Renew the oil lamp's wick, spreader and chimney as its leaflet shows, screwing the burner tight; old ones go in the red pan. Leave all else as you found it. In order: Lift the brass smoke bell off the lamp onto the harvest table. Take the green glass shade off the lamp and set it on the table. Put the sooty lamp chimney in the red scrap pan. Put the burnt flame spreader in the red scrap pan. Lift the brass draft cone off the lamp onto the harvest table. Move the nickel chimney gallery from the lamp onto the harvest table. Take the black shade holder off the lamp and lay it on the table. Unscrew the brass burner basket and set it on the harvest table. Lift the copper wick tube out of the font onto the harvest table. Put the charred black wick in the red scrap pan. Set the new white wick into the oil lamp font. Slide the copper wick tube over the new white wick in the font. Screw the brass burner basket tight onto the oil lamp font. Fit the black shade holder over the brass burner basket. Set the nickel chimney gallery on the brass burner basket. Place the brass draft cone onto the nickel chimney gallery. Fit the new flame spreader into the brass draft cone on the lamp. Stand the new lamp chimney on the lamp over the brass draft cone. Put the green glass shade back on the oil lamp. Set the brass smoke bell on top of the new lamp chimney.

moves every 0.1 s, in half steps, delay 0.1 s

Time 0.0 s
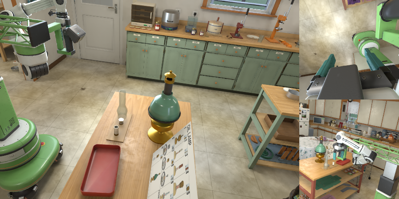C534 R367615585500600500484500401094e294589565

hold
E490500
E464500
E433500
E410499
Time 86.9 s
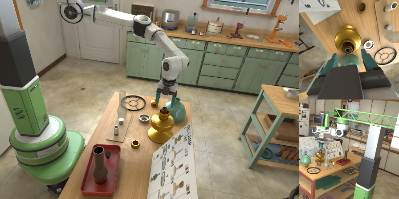C534 R537656467499600500406499535074e497572534

hold
R500498500501500498500
R502500501
R500506500
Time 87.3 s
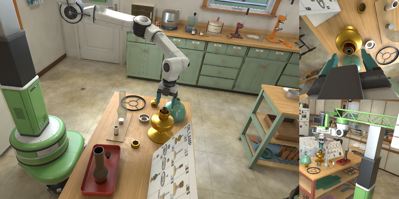C534 R538657466500600500407500537074e497572534

R500514500
R500526500
R500536500
R498540499
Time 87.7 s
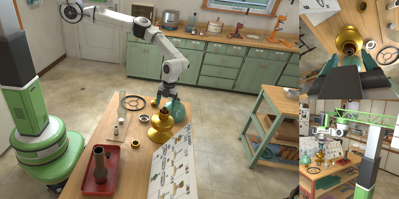C534 R538660467500600500407500537074e497574533

R500538500
R497530501
R500518500
R500508500
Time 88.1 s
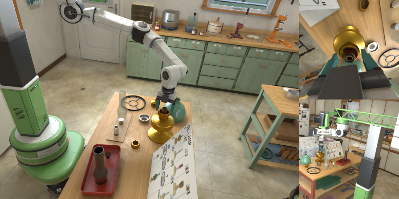C534 R538668467500600500407500537074e496579531

hold
hold
R500500500501500498477
Re503492499
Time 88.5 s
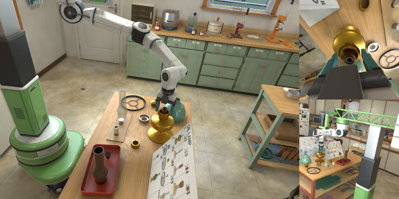C534 R538669467500600500407500537074e496580531

R498498499500500500500
hold
hold
hold
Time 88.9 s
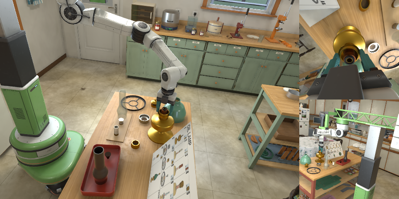C534 R538669466500600500407500537060e496579531

hold
hold
hold
R500500500500500500490
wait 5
R500500500500456500500
R500500500500412500500e499498497
R500500500500394500500
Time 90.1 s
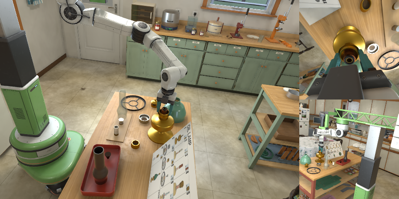C534 R538669467500600500403500525058e496579531

R500500500500392500500
R500500500500392500500e501498498
R500500500500394500500
R500500500500394500500
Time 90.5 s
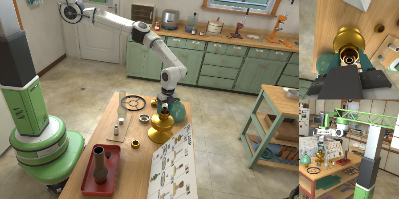C534 R538669467500600501414500449058e496579530

R500500500500394500500e500496500
R500500500500394500500
R500500500500394500500
R500500500500394500500e500496500
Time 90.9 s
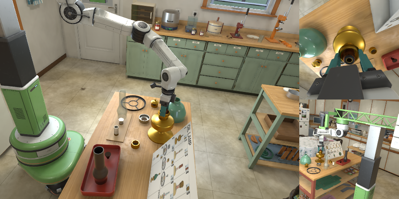C534 R538669467500600501476500403058e496579530

R500500500500394500500
R500500500500394500500
R500500500500394500500e500498500
R500500500500394500500
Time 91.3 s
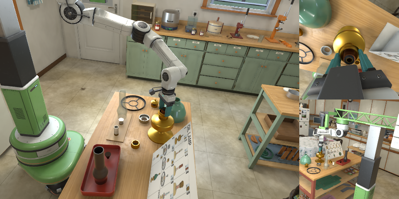C534 R538669467499600500552501415058e496579530

R500500500500394500500e500496500
R500500500500394500500
R500500500500394500500
R500500500500394500500e502494501
